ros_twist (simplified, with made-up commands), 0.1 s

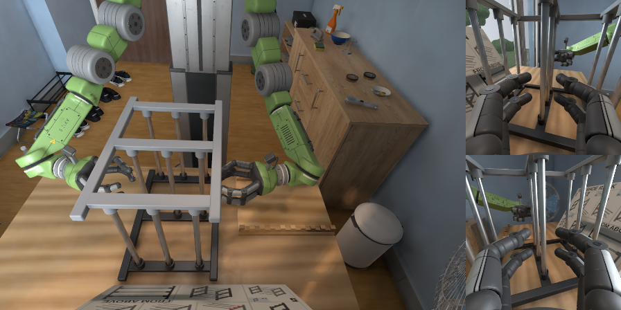R 557 -154 152, 25 97 0, 97 -25 0, 36, tips 18 -26 147, 18 26 146, -18 26 146, -18 -26 147. L 556 102 151, 23 -97 0, -97 -23 0, 36, tips 18 26 146, 18 -26 147, -18 -26 146, -18 26 147. Base. Camera 965 91 666, -71 6 -70, 2 100 6

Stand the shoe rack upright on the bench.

right_twist: {linear: {x: 0.018, y: 0.079, z: 0.002}, angular: {x: 0.00, y: 0.00, z: 0.00}}
right_gripper: {position: 0.035}
right_thumb: {thumb_x: 0.000, thumb_y: 0.025, thumb_z: 0.005}
right_index: {index_x: 0.000, index_y: -0.020, index_z: 0.003}
right_middle: {middle_x: 0.000, middle_y: -0.016, middle_z: 0.005}
right_ring: {ring_x: 0.000, ring_y: 0.030, ring_z: 0.000}
left_twist: {linear: {x: 0.021, y: -0.074, z: 0.002}, angular: {x: 0.00, y: 0.00, z: 0.04}}
left_gripper: {position: 0.035}
left_thumb: {thumb_x: 0.000, thumb_y: -0.020, thumb_z: 0.000}
left_index: {index_x: 0.000, index_y: 0.028, index_z: 0.001}
left_middle: {middle_x: 0.000, middle_y: 0.021, middle_z: 0.000}
left_ring: {ring_x: 0.000, ring_y: -0.017, ring_z: 0.000}
cmd_vel: {linear: {x: 0.000, y: 0.000}, angular: {z: 0.00}}
